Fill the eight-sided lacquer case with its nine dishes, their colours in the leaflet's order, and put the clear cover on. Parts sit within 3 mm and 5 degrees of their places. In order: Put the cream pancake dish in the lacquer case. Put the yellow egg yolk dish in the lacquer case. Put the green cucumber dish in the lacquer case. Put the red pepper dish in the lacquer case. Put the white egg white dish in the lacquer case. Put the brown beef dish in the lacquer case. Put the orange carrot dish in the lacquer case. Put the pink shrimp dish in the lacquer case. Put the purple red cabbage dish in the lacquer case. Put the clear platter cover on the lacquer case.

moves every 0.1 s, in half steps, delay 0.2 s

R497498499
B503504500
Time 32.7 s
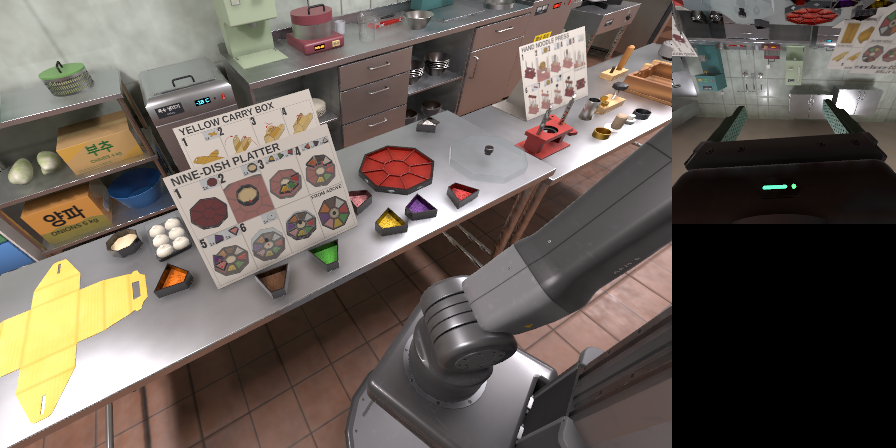C546 R632604369454507589412511453110e596530315

B512514500
B523525500
B531534500
B533537499
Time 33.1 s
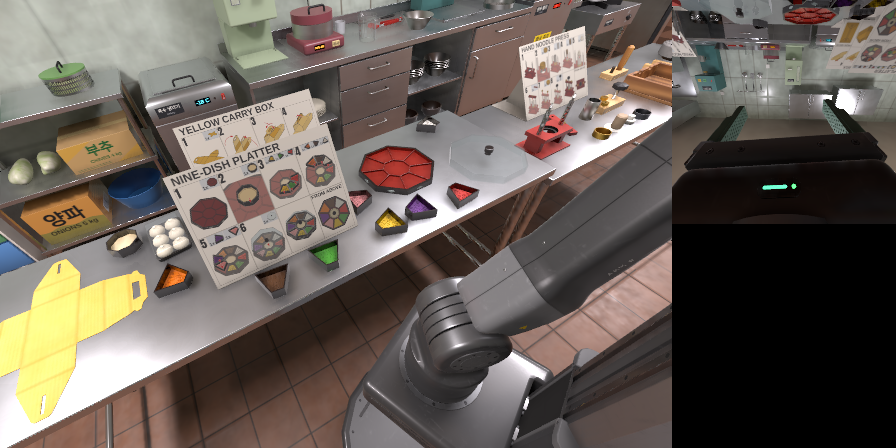C546 R628604368454507588412511453110e593529315

B529534499
B521525500
R503502501 B511512500
hold
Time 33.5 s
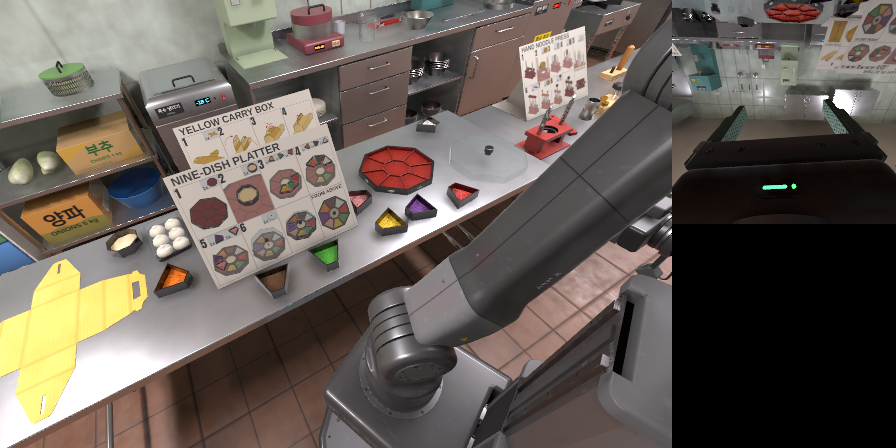C546 R608604365454507589412512454110e573529312

hold
hold
hold
hold
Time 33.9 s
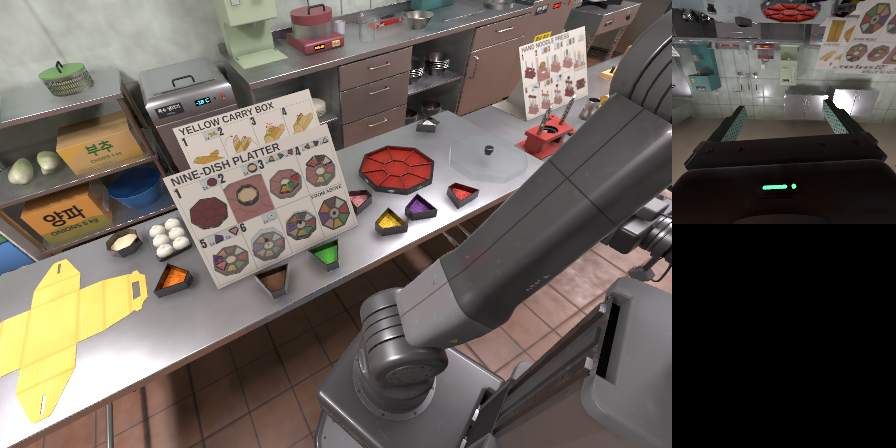C546 R606604365454507589412511454110e570530311

hold
hold
R492496506500498496496
R487492515498494492500
R478486528497488486500
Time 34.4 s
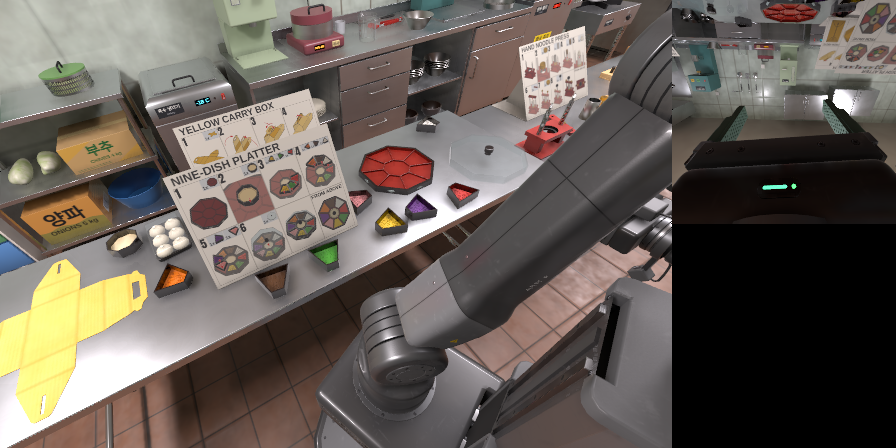C546 R606604365454507589412512454110e569530311

R471480541497482481500
R458474556498474474500
R450470567499470467500
R442468573500466464500
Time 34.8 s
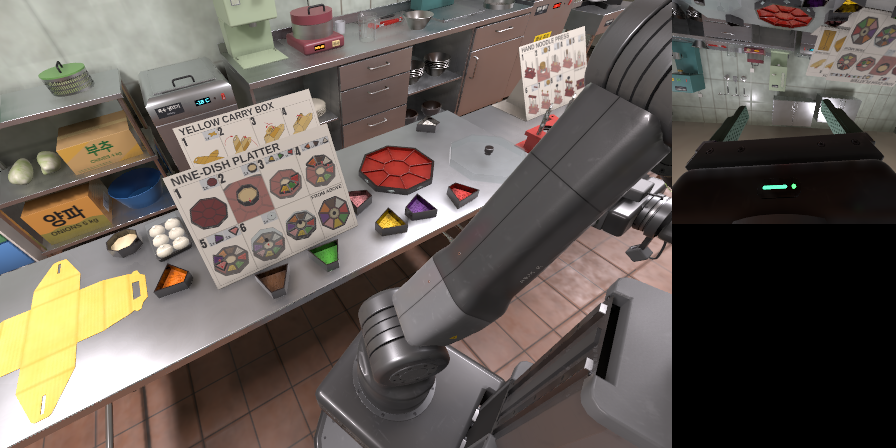C546 R601601372446514583420521444106e565528314

R439470572500466464500
R437472571502466463500
R433474568503464465500
R431476567506464466500
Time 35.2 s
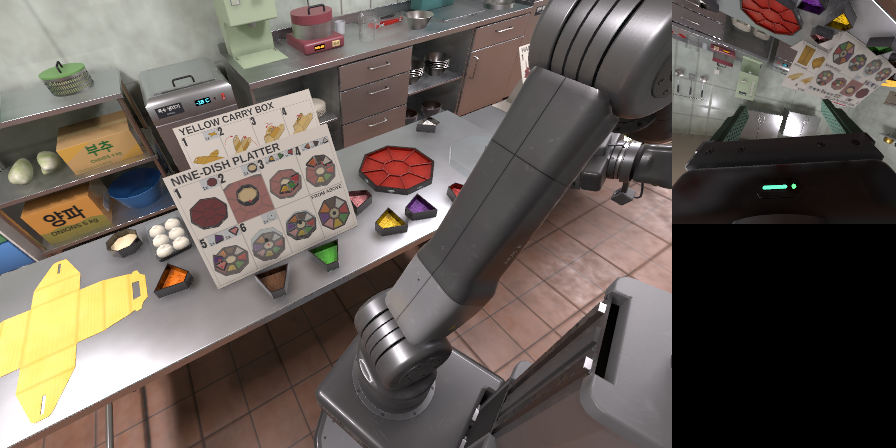C546 R589595388433530568444539427106e556524322

R429478568507466468500
R427478565507466470500
R427480560508466471500
R438484550508470476500
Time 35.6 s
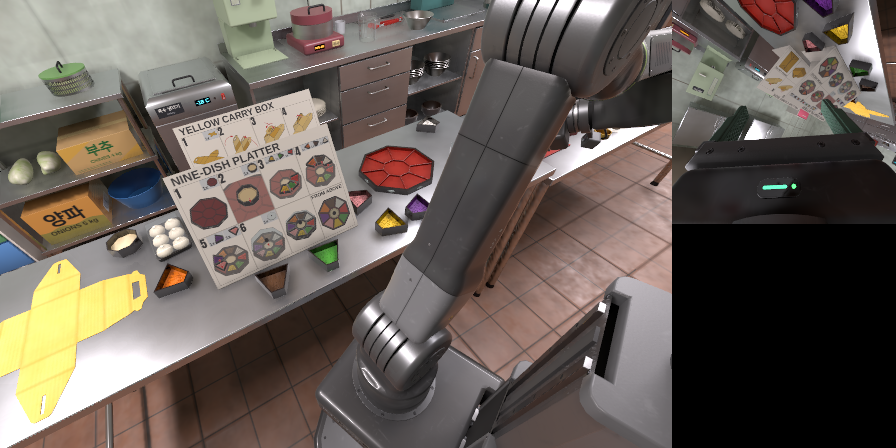C546 R575590402426546550477552418106e546522327

R448488539507476483500
R463492525505484488500
R476494514503492492500
R489496505503496496500
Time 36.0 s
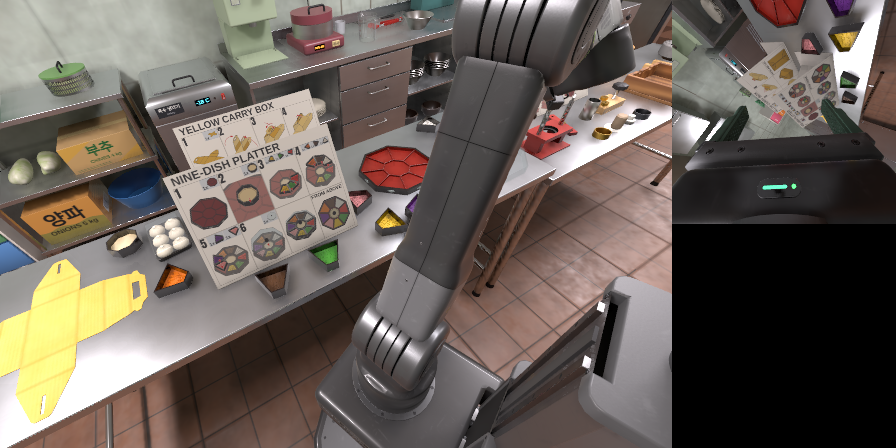C546 R562587413425555537503558419106e541522331

hold
hold
hold
hold
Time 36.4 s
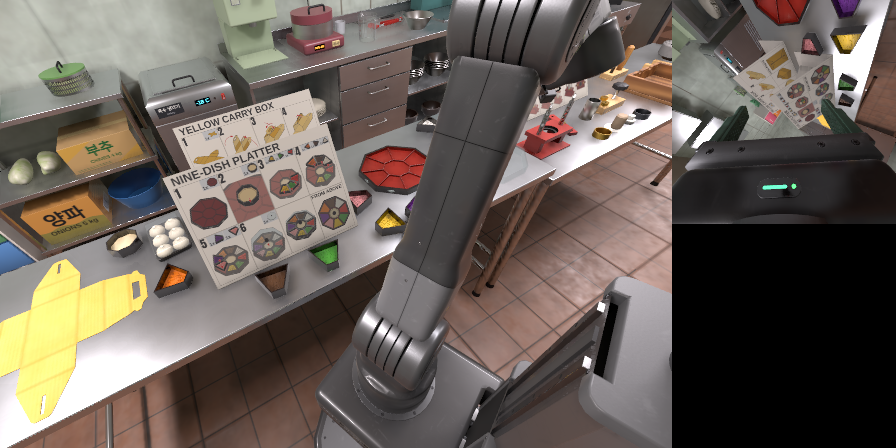C546 R561587414426557536506559420106e539522332

hold
hold
R495498498
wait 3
R493500504501498497500
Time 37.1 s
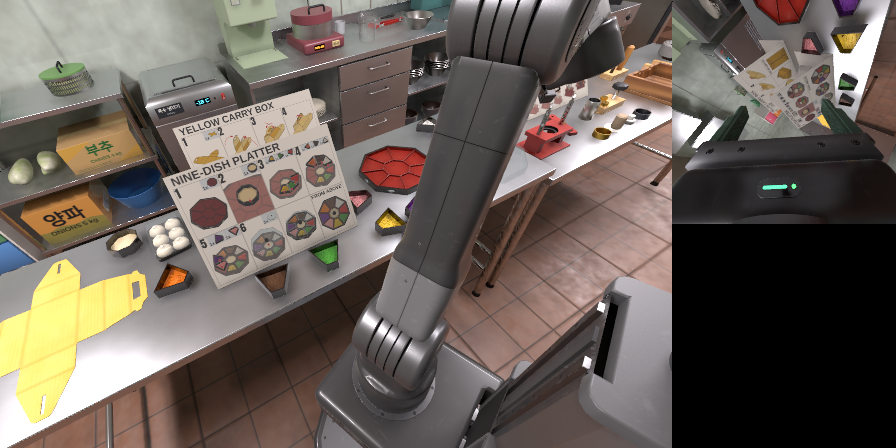C546 R560586414426556536506559420106e539521332

R484498512502494495500
R467494523505486488500
R449492532508480485500
R429490541510472480500
R414488551513466476500
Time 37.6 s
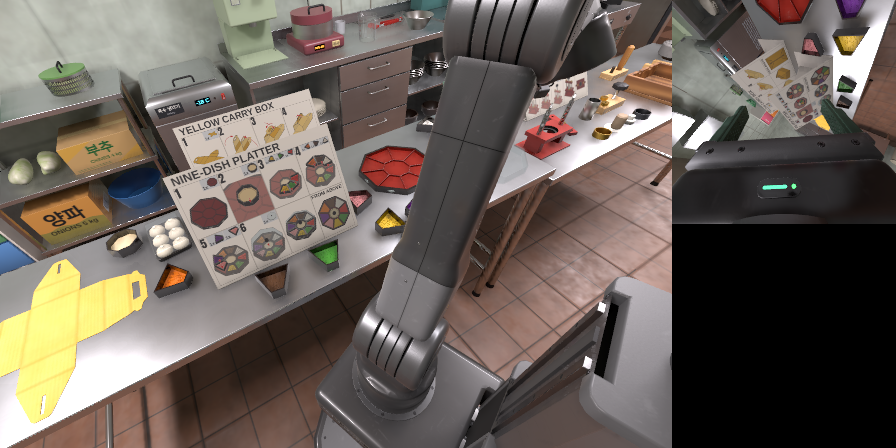C546 R557586417426559533513560421106e538521333

R404490554514464478500
R400490551515462477500
R399492547516462479500
R395492545517464480500
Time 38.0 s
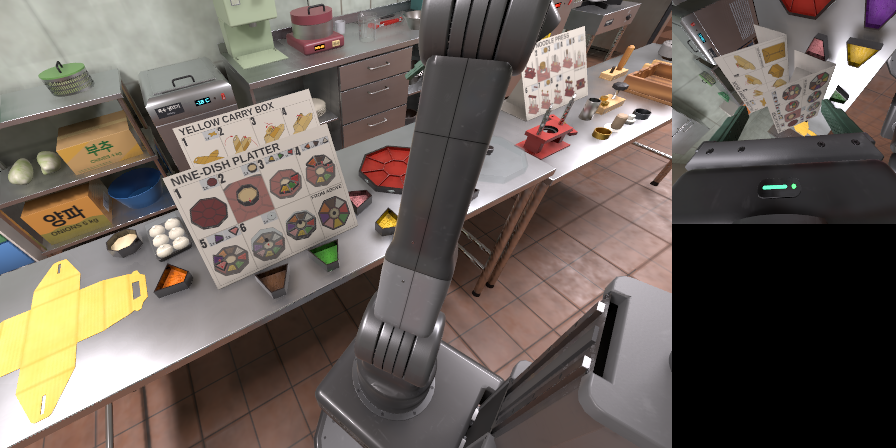C546 R540584427430568522540562433106e532522337

R393496541517464480500
R391496536518464482500
R387498533517466485500
R387500529517466485500
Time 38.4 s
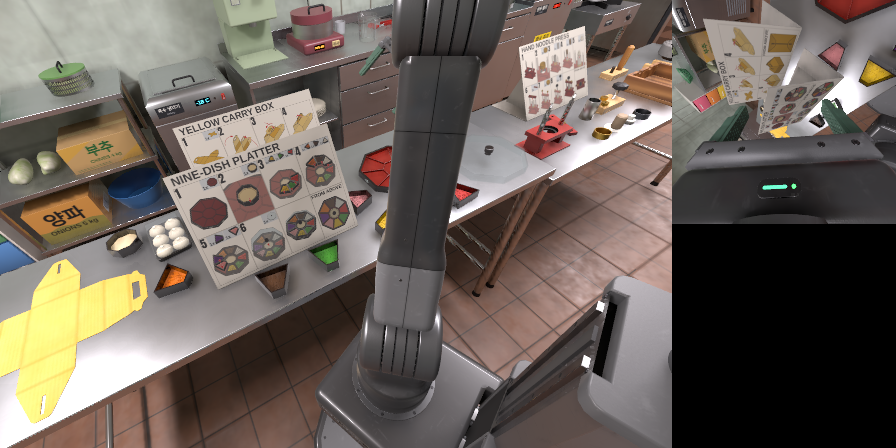C546 R518583437437577511566561456106e525523342

R385502525517466485500
R384504521516466488500
R383506515516466488500
R383508511516468488500
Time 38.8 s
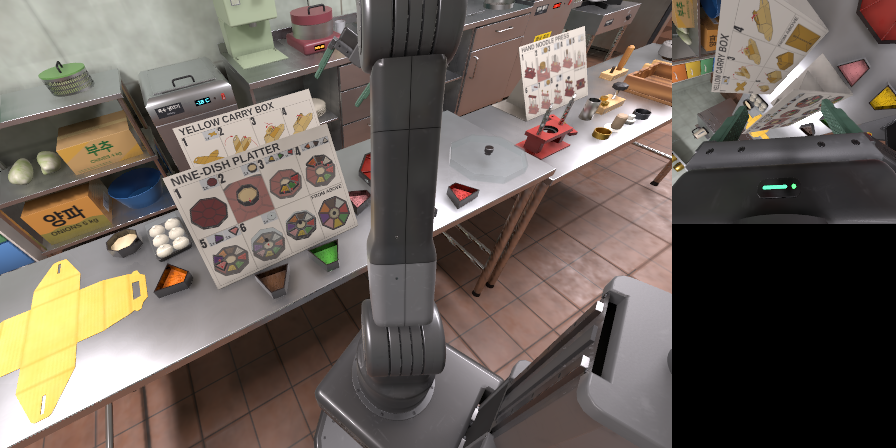C546 R493583444444583506581556482106e516524347

R380508505517468489500
R380512501516468492500
R380514496516468492500
R381514494516470492500
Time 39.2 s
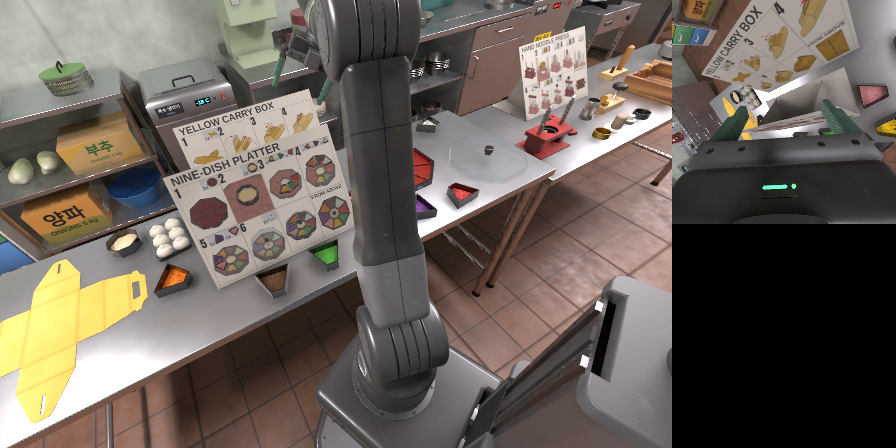C546 R468585447451587503587548510106e506527352

R380516487516470492500
R382520482514470493500
R382522477514470493500
R383522475515472495500
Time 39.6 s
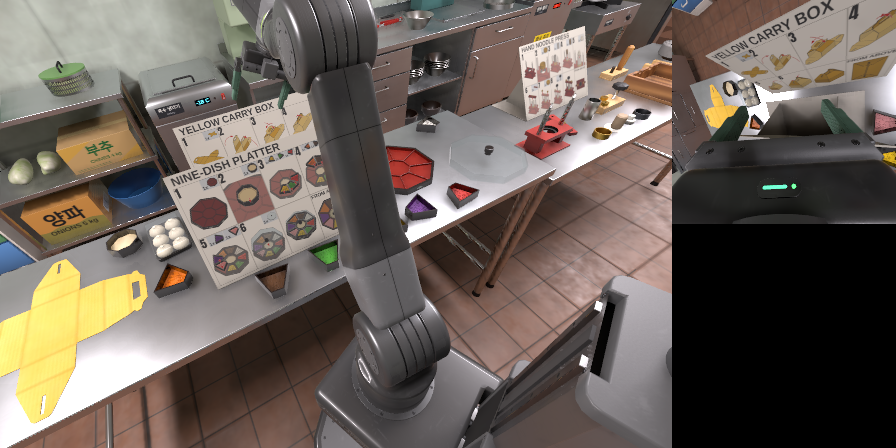C546 R442589446457590502585540535106e494531355

R385524469515472495500
R387528464513472496500
R386532462513472496500
R389536459513474496500
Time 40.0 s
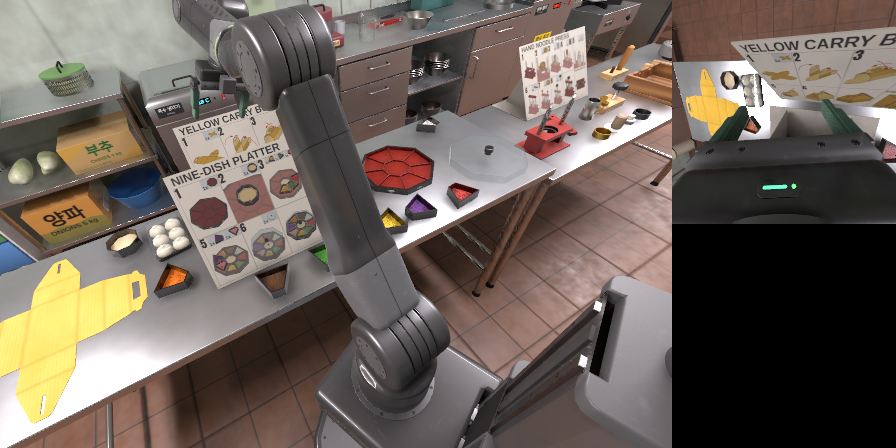C546 R416594441461592503576531557106e481535356

R391538455513474496500
R395540453512474497500
R398544450512474497500
R398548447513476498500
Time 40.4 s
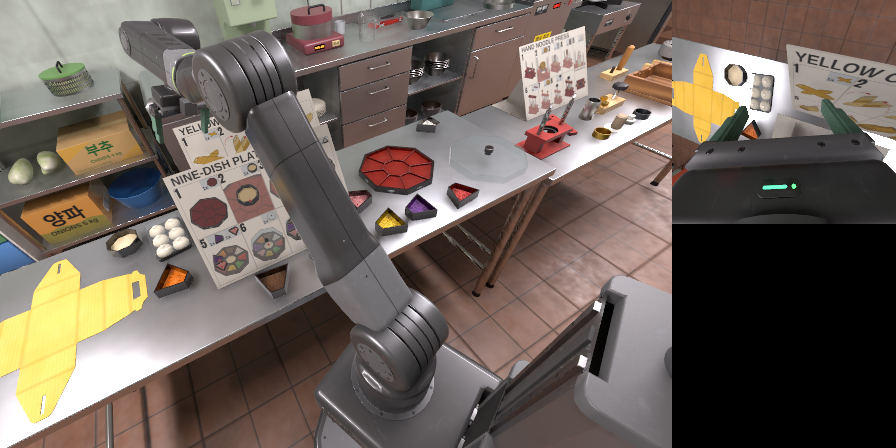C546 R392602433464593504564522574106e468541355

R402550445513476498500
R406554444512476497500
R410562444510478497500
R412568443511478499500
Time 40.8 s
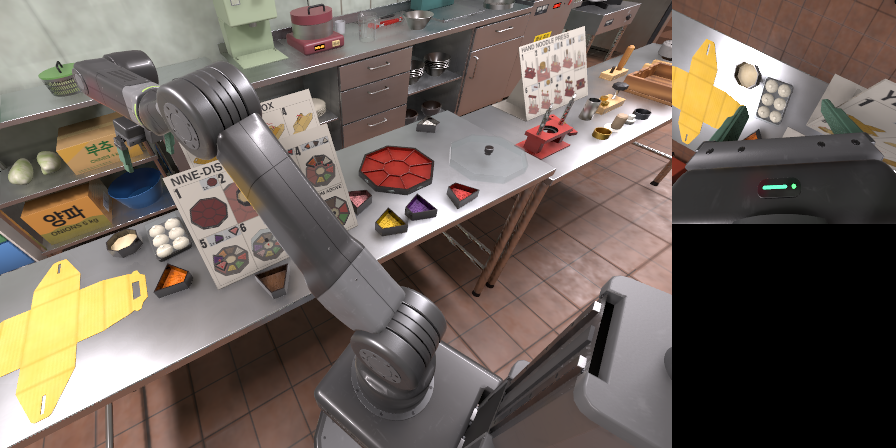C546 R370613422466594505549513586106e455549352

R418574447511480499500
R425580447508482498500
R433588455506484499500
R444592463506486499500
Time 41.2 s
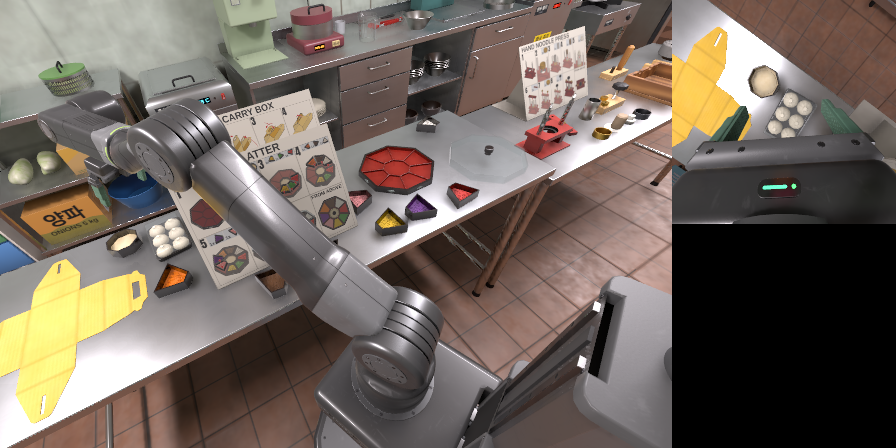C546 R351627410467594507535505594106e442559348

R459584475504490500500
R474572488503494501500
R488550497
R496530500
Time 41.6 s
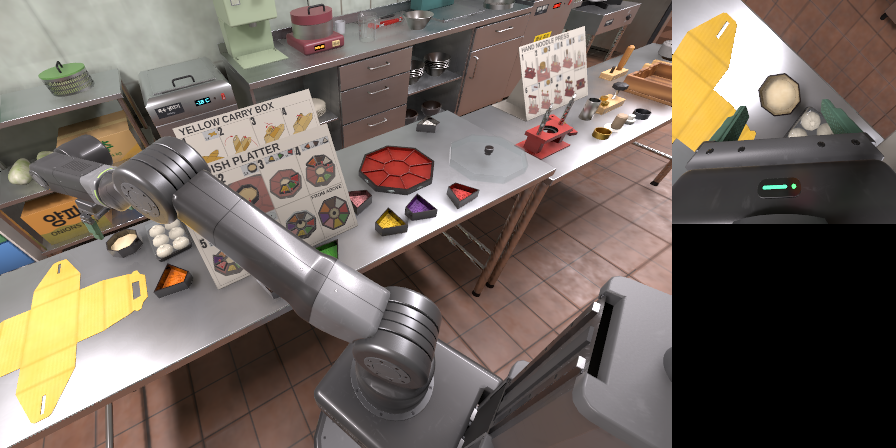C546 R338647402467594508525501597106e432571345

R500510500
R502502499
hold
hold
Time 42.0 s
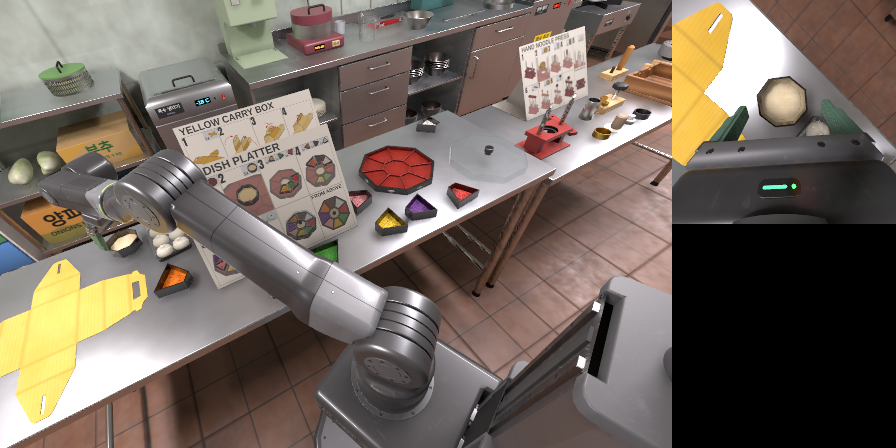C546 R336655402467594508524500597106e429576346

hold
R503498501
R505496502
R507496501
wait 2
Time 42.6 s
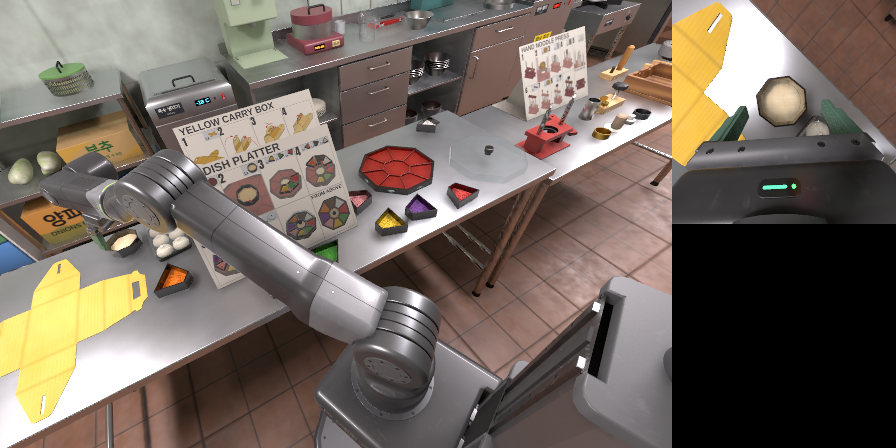C546 R336654402467594508524500597106e430575346

R505506497500496500500
R506516495500494500500
R500528496500494500500
R491536500
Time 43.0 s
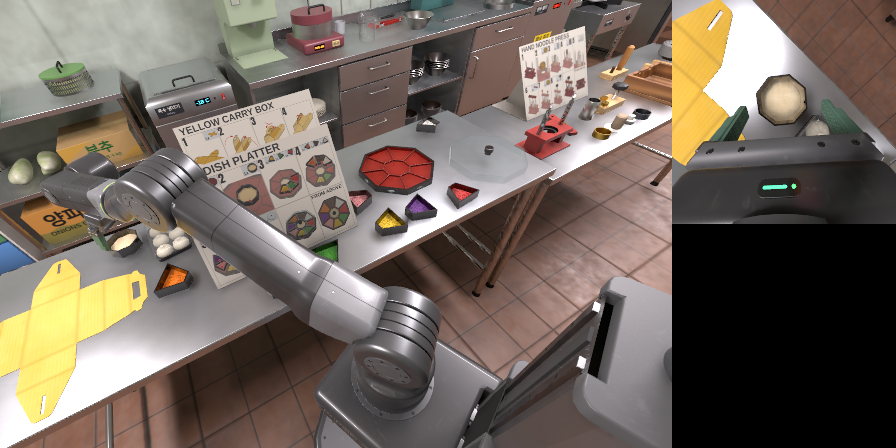C546 R337655401467594507522500598106e430575346

R487538502
R489532501
R494522501
R498514501
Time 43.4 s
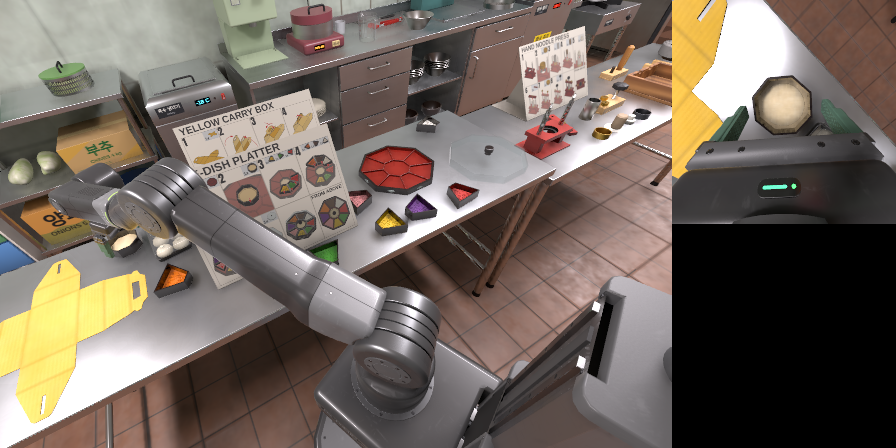C546 R335663401467594507520500598106e428580347

hold
hold
R502496499500500500460
R502498499500500500460
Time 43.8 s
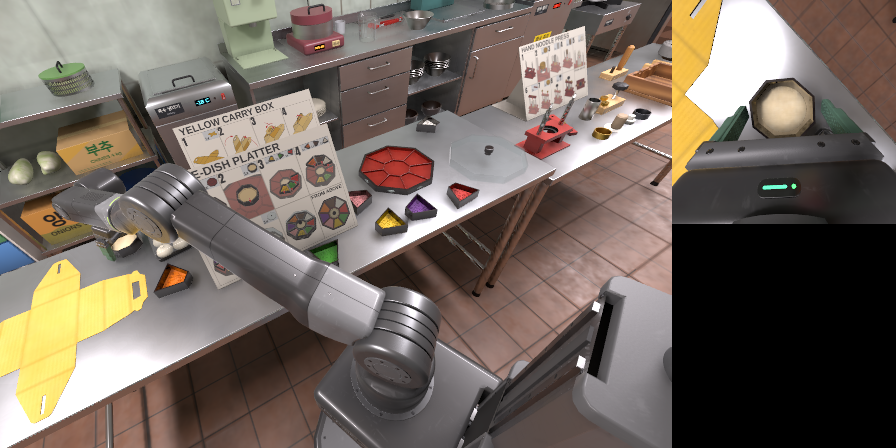C546 R334666401467594507520500598106e426583347

R502498499500500500460
hold
R503498501501500502460
R503498501501500502490
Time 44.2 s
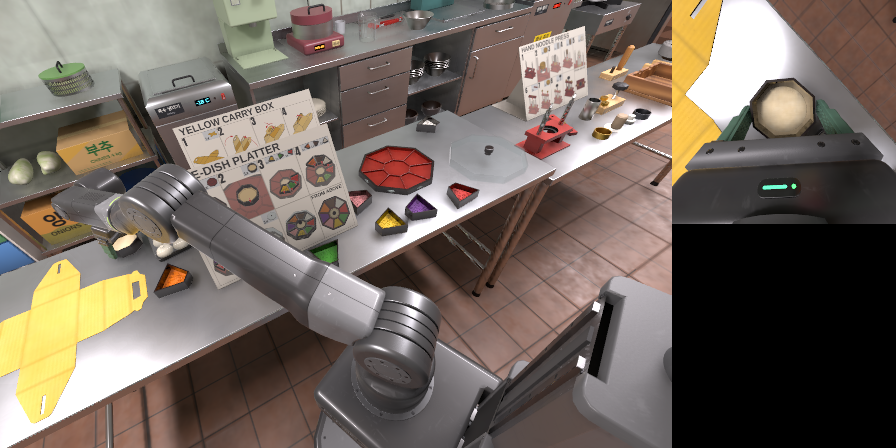C546 R334666401467594507520500598083e426583347

R503498501500500500490
R502498499500500500490
hold
R502498499
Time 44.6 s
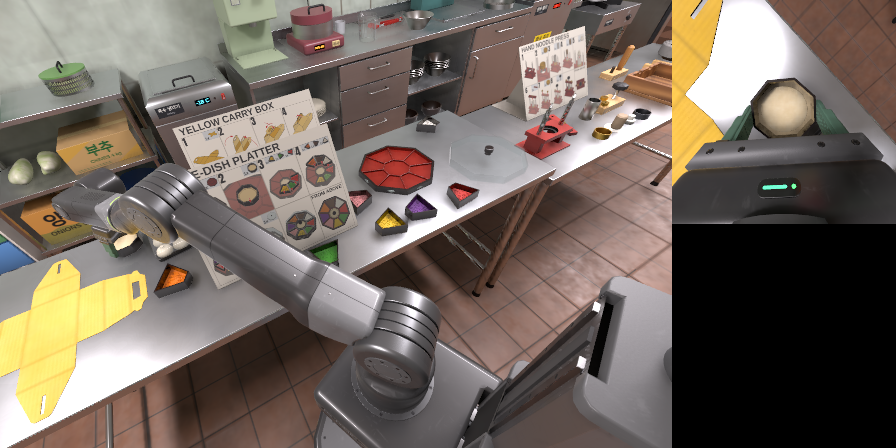C546 R334666402467594507520500598083e426583347

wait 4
R502488499
R502474499
R503448501
R505426502
